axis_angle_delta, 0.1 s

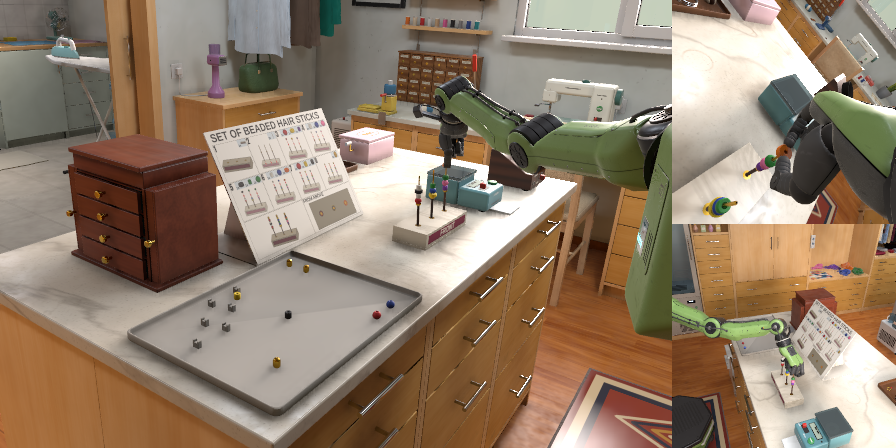R 442 -767 155, -9 -1 -100, 10 -99 0, 5, tips 18 32 106, 18 61 107, 6 44 65, -10 42 58. Base. Camera 279 697 551, 27 -89 -36, -95 -31 4

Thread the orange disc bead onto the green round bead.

position: 0.0 0.0 -0.1; gripper: 0.0; thumb: 0.0 0.2 -0.1; index: 0.0 -0.3 -0.1; middle: 0.0 0.0 0.0; ring: 0.0 -0.1 0.1
base: 0.0 0.0 0.0
